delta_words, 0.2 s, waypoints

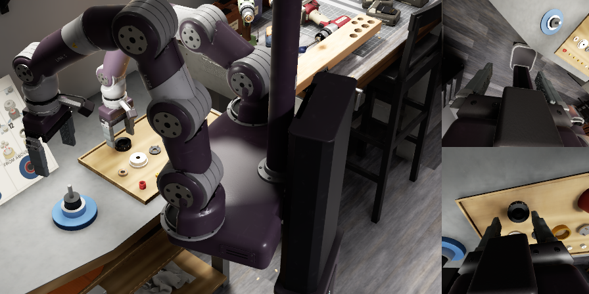R -312 1257 1555, 1 100 -1, 65 0 76, 67. L -354 910 1068, 0 100 0, 36 0 93, 94. Base. Camera 1309, -1 64 77, 100 1 0

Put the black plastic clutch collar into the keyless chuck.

R right 2 down 3 away 4 tipaway 1 L right 0 B500500500
